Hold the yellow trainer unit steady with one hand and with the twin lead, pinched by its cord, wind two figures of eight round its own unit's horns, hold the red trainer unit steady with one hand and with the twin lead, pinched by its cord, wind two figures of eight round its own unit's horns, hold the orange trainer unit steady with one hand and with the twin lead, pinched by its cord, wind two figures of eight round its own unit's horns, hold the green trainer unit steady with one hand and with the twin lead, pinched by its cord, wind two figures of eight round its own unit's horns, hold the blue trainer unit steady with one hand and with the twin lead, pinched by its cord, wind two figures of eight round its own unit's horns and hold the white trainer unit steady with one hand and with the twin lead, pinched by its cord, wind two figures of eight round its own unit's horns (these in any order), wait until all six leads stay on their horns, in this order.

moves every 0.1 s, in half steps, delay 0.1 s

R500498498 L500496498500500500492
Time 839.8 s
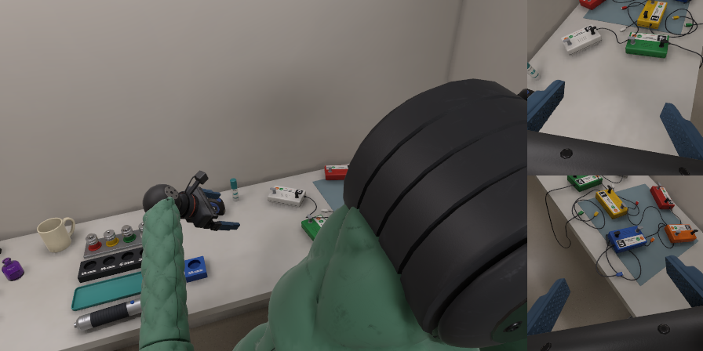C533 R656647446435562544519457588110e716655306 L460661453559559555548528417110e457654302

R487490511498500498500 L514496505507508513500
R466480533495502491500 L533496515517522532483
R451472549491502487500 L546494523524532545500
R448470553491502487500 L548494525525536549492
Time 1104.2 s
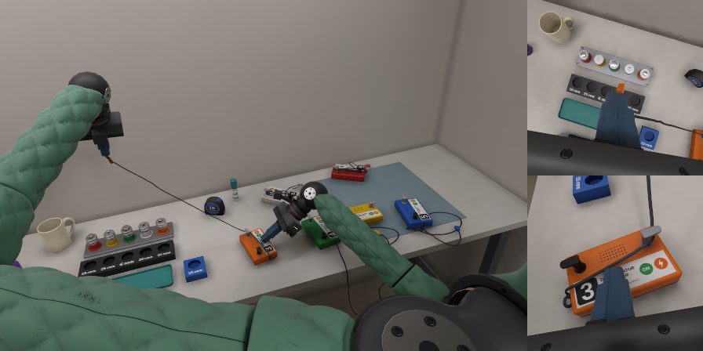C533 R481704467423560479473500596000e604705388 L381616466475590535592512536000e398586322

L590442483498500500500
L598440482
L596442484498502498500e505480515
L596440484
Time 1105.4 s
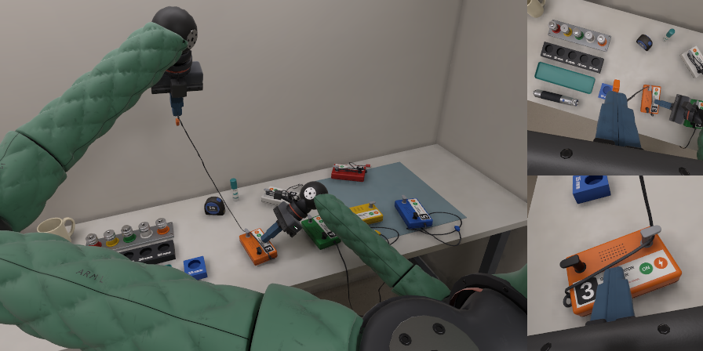C533 R481704467423560479473500596000e604705388 L442585454476591534593512534000e401575329

L615486478e516486544
L611492479e517488546
L613500479498500498500e519490550
L612510483498502498500e521496554
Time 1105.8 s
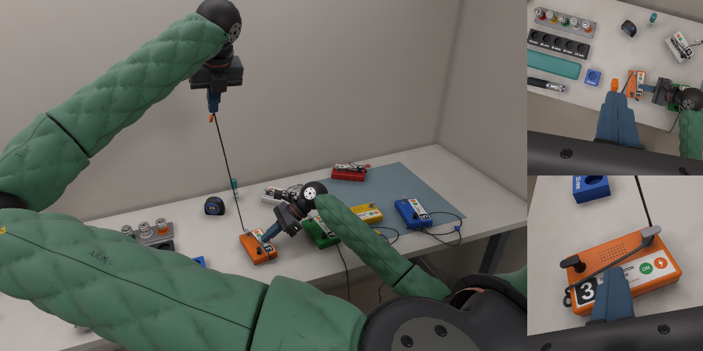C533 R481704467423560479473500596000e604705388 L465583449477591533594512534000e404571337

L610518485e523494555
L612522485
L612522485498500500500
L610524485
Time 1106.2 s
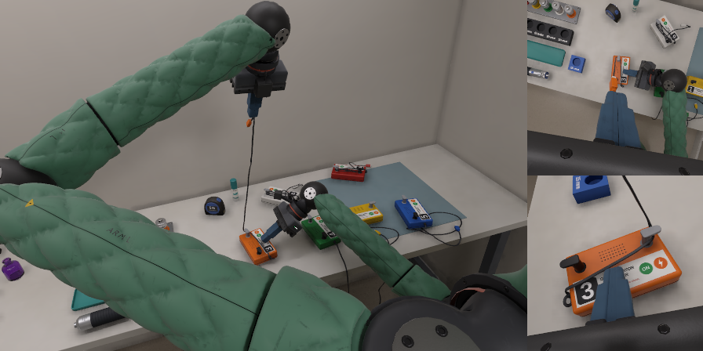C533 R481704467423560479473500596000e604705388 L488587446478592533594511533000e409569349

L610530483498502498500
L597540474496502498500
L588552463e525512547
L585560456496500500500e526490539
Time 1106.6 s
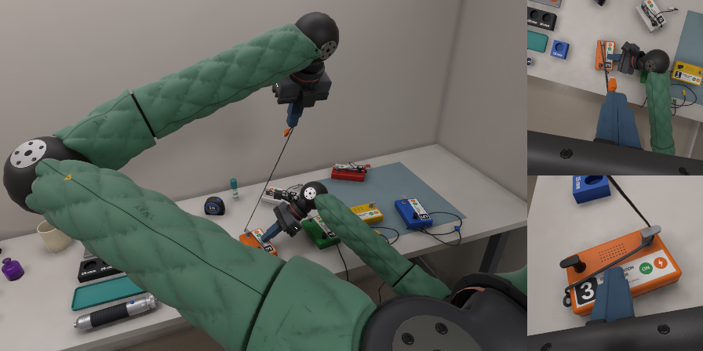C533 R481704468423560479473500596000e604705388 L507593443478592532594511532000e416569362

L583562456e530478537
L583564456496502502500e532494545
L579568458496502502500e535518554
L559578470496500500500e526536545
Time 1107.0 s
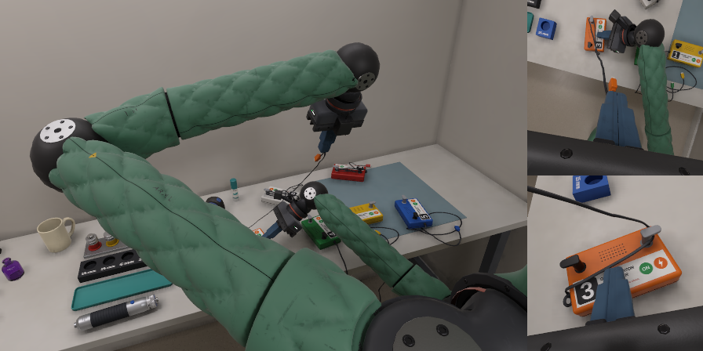C533 R481704467423560479473500596000e604705388 L527608433478593530594512531000e423565371

L540594478496500500500
L519604488496500500500
L509608493496502500500
L504606496496500500500
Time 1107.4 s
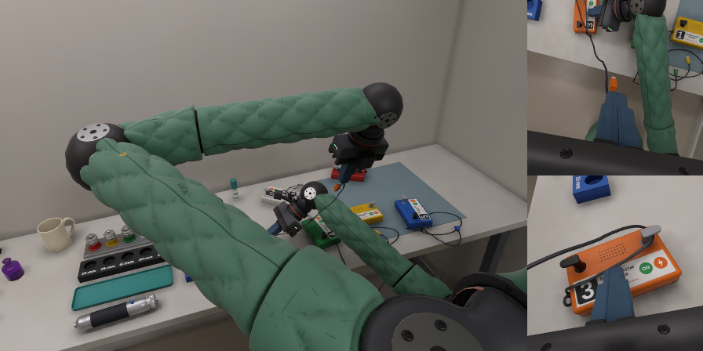C533 R481704468423560479473500596000e604705388 L535627428477594527594514531000e428574379

L504600496496500502500e501560510
L504590496e505550509
L504566498
L504536498
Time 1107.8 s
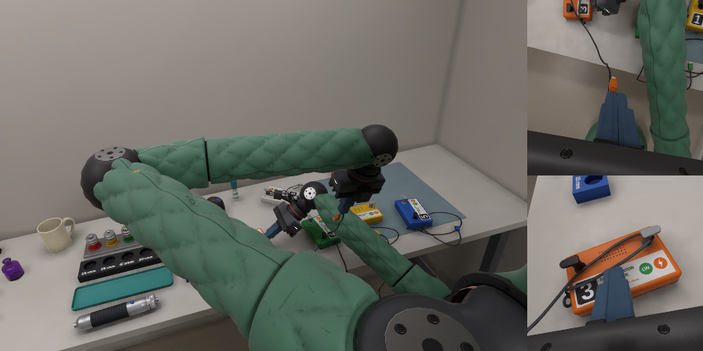C533 R481704468423560479473500596000e604705388 L536649428477594525594515530000e429586382

L502508498
hold
L502498498
hold
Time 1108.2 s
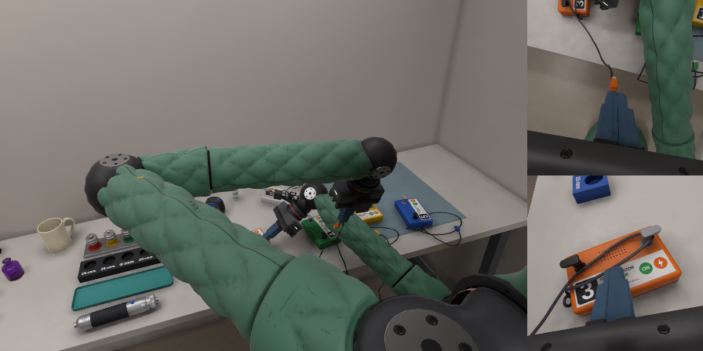C533 R481704468423560479473500596000e604705388 L536654427477594525594515530000e429589382

hold
L502498500
hold
hold
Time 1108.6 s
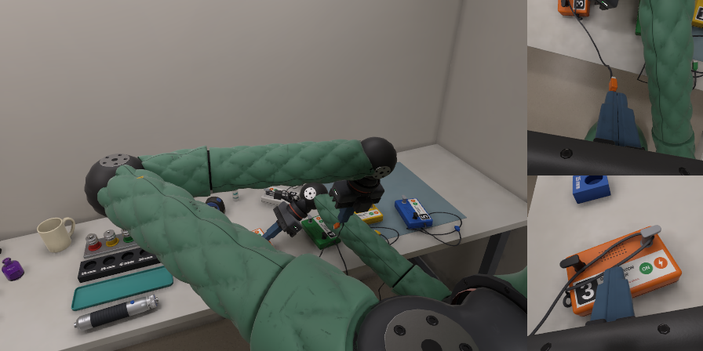C533 R481704467423560479473500596000e604705388 L536654427477594525594515530000e429589382

hold
L471498485498500500500
L439496468498500502500
L412492455
R500514496 L403492450500500502500
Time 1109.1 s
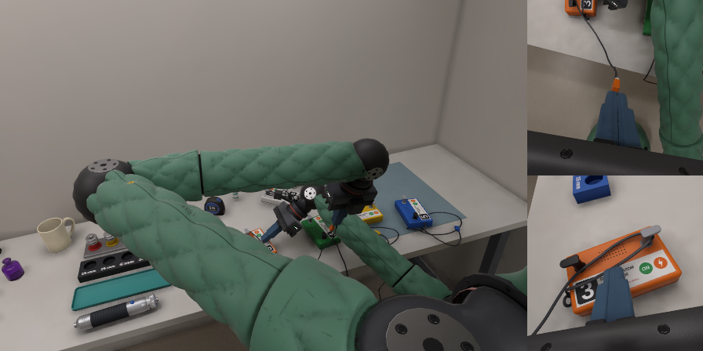C533 R481704468423560479473500596000e604705388 L529654425477594524594516530000e423589375

L399492449498498502500e430498380
L403492450498498504500e436496379
L400492452e441496369
R504514498 L400492452498500504500
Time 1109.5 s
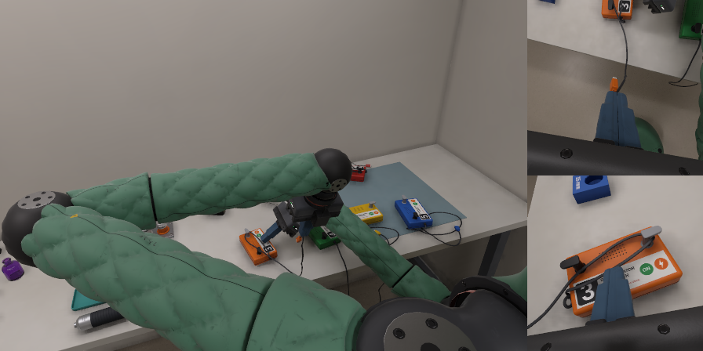C533 R481704467423560479473500596000e604706388 L510653416476594523594516531000e408588351

L393496461498498504500
L390500471
L389502481498498502500
L391502483498498504500
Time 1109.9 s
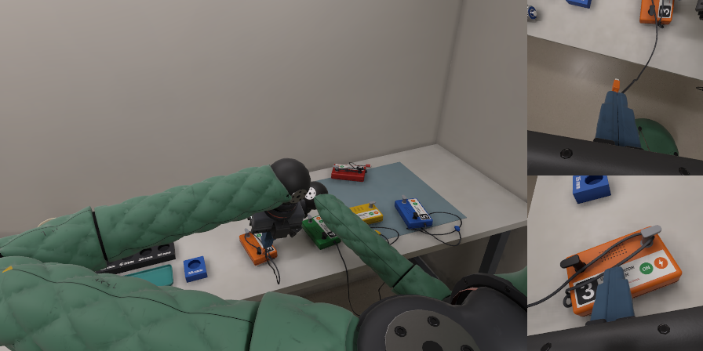C533 R481704467423560479473500596000e604705388 L488652407474594522593519531000e398589323

L391502485
L391500487498498504500e492502397
L396486499
L402468516498498504500
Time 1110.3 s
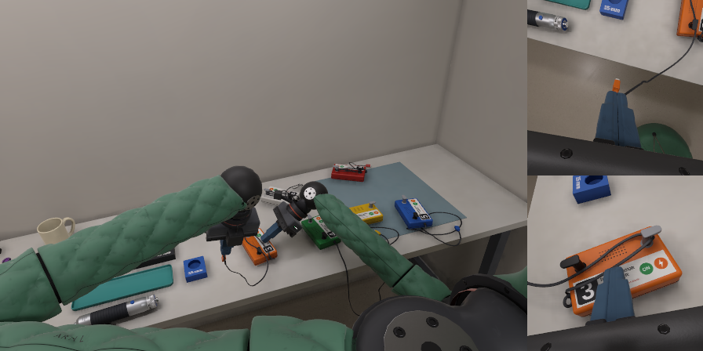C533 R481704467423560479473500596000e604705388 L464653404472594520593520532000e395590299

L410450533
L417438546500500504500
L425434549500500504500
L429434549500498504500
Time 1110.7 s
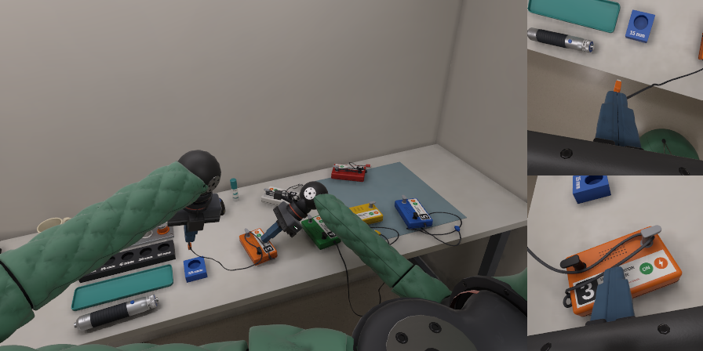C533 R481704467423560479473500596000e604705388 L441644410470594519592523532000e395589292

L437442542
L453454531e502484520
L476476516500500502500
R502514496 L493488505
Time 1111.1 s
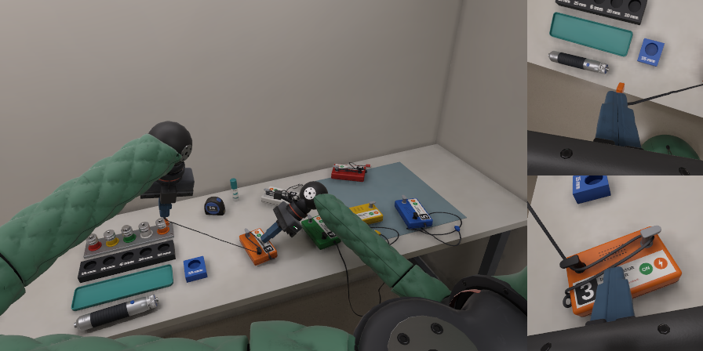C533 R481704468423560479473500596000e604705388 L428633419469593518591524533000e395586294

hold
hold
hold
hold
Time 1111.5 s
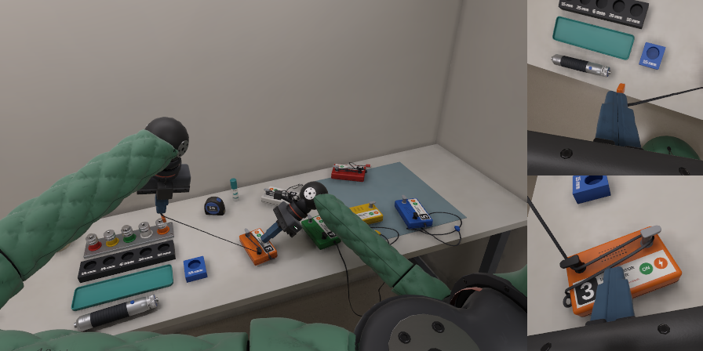C533 R481704467423560479473500596000e604704388 L427632420469593518591525533000e395585294

hold
hold
hold
hold
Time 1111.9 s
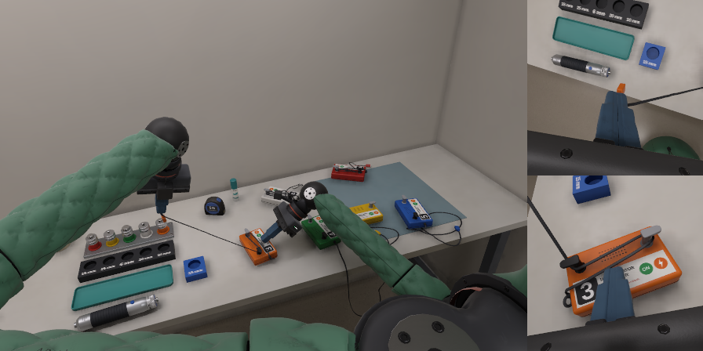C533 R481704467423560479473500596000e604704388 L427632420468593518591525533000e395585295

hold
hold
hold
hold
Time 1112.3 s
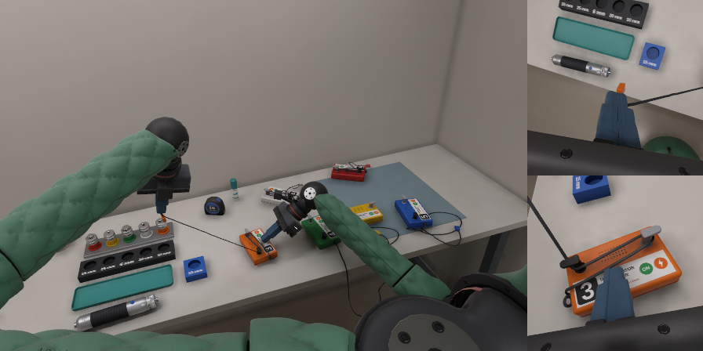C533 R481704467423560479473500596000e604704388 L427632420468593518591525533000e395585295

hold
hold
hold
hold
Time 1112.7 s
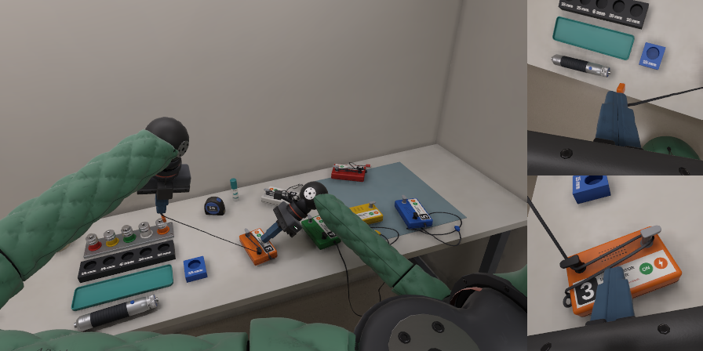C533 R481704467423560479473500596000e604704388 L427632420468593518591525533000e395585295

hold
L520480524
L537464552502500498500
L551452574504500498500
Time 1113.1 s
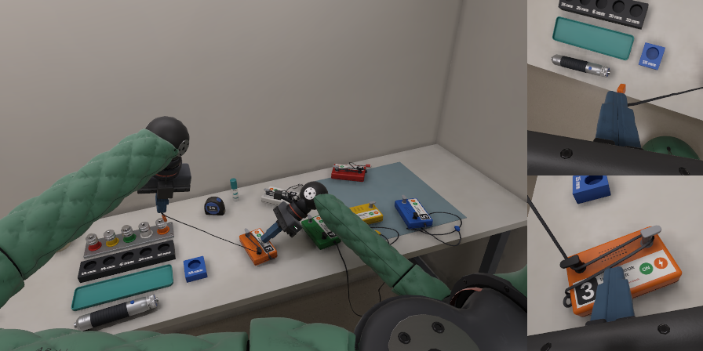C533 R481704467423560479474499596000e605704388 L428631422469593518591524533000e395585297

R504514498 L556450580504500498500
L562444585506502497500e516470598
L560448583506502497500
L558454586506502497500
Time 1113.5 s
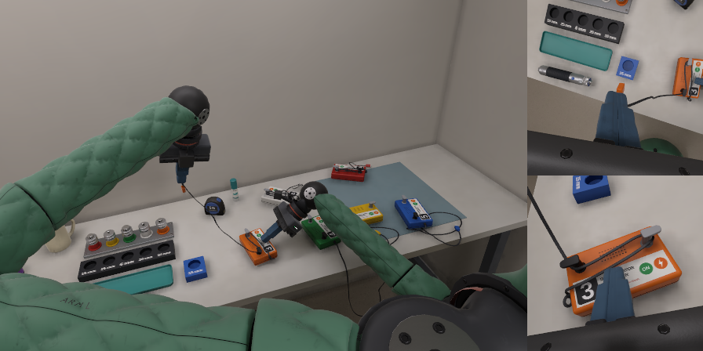C533 R481704467423560479473500596000e604705388 L438622436470593521592522533000e397579316

R500514496 L555466596506500497500
L552482600506500497500
L552490602506502499500e536490602
L552492604506502499500e540490601
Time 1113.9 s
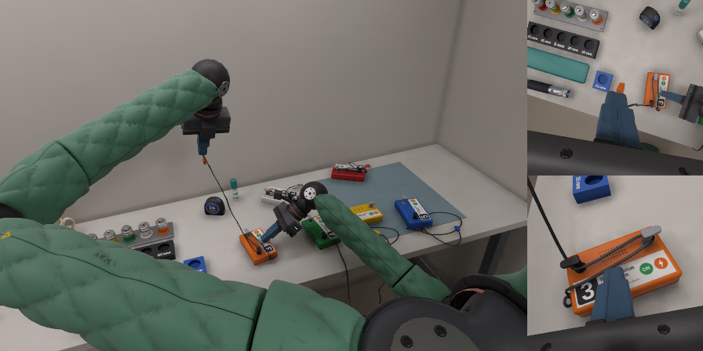C533 R481704467423560479473500596000e604705388 L451614458473593525593518533000e403575336

L552492604506502497500e542494597
L552508598506500497500e543504591
R502514496 L554520598508500497500
L557530594508502497500
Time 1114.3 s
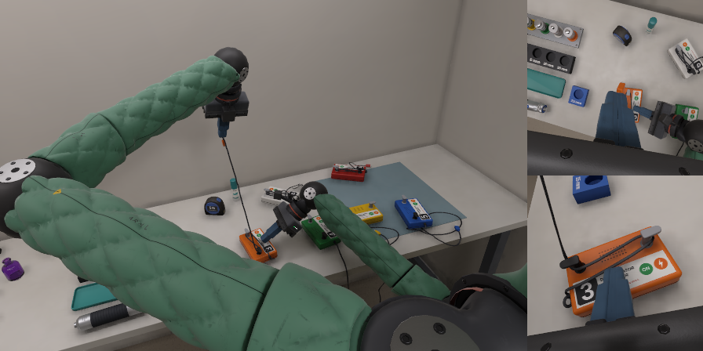C533 R481704467423560479473500596000e604705388 L462614480476593529593514533000e412573356

L557534594508502497500
L555538594
L551542594506500499500
L541554591508500499500e555534574
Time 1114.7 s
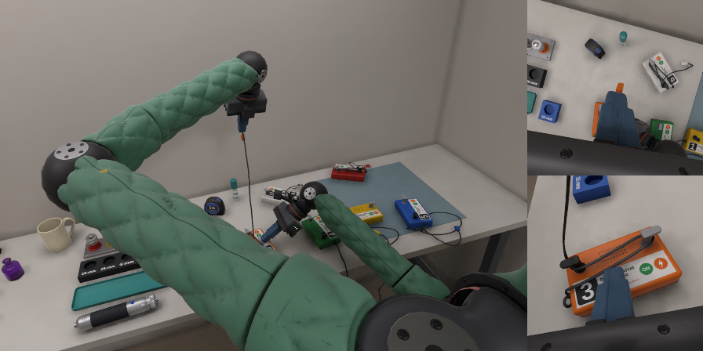C533 R481704467423560479473500596000e604705388 L473622500478592532594511533000e423576373

R502514496 L527564585508500497500e552538566
L520574580e552546562
L519580574506502499500e552552560
L519590566506502499500e549554551
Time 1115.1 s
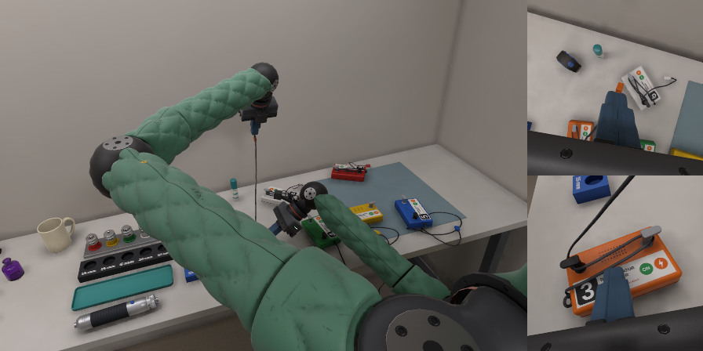C533 R481704467423560479473500596000e604705387 L480635519480591536594508534000e433583387

L515596552506500499500
R502514498 L509602531506500499500
L503610512
L500612504504500500500
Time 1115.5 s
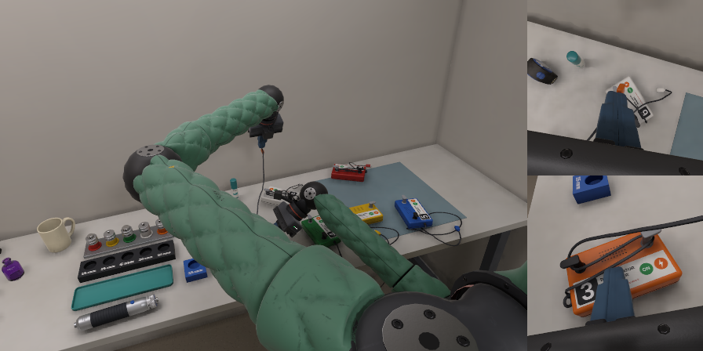C533 R481704467423560479473500596000e604705387 L484655531481590539594505533000e441593394

R502514496 L502608504504500500500e521558512
L504594502
L502568502502500498500
L502534500
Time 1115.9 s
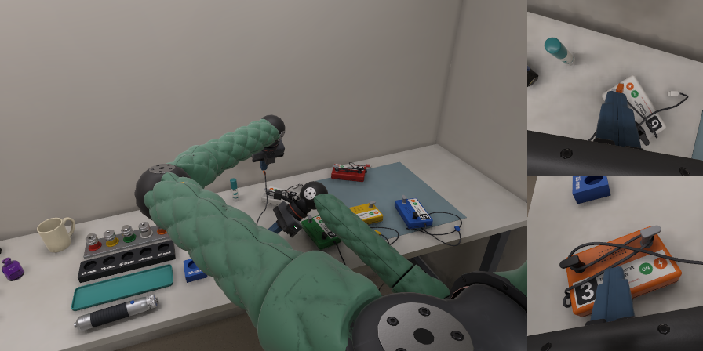C533 R481704468423560479473500596000e604705387 L484678532481589541594504533000e443604396

L500510498
hold
hold
hold
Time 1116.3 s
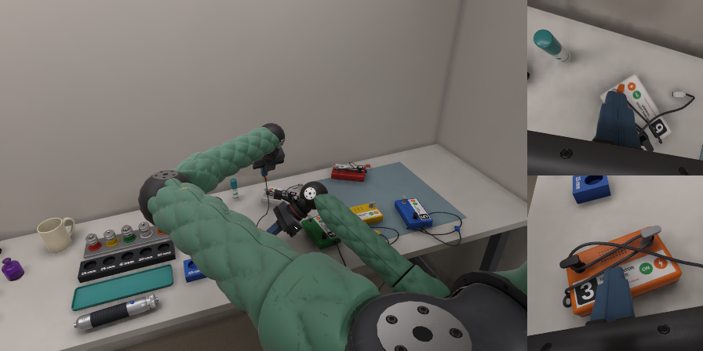C533 R481704467423560479473500596000e604705387 L483683532482589541594503533000e443607395

hold
hold
hold
L471494489
